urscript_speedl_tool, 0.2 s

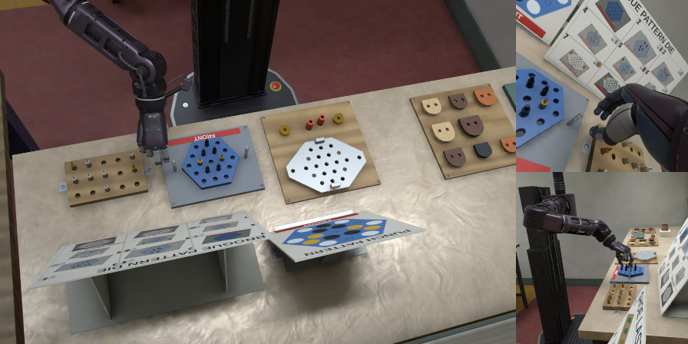R -127 1015 510, 1 100 -9, 9 -9 -99, 18, tips 12 24 104, 20 54 105, 5 55 105, -9 34 53, -18 33 49. Base. Camera 1908, 8 90 42, 100 -9 0

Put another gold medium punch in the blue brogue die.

speedl(in_tool([-0.194, 0.008, 0.022, 0.03, -0.05, 0.45]), a=5)
rq_move(197)
set_thumb([0.000, 0.000, 0.000])
set_index([0.000, 0.000, 0.000])
set_middle([0.000, 0.000, 0.000])
set_ring([0.000, 0.000, 0.000])
set_little([0.000, 0.000, 0.000])
set_base([0.000, 0.000, 0.00])
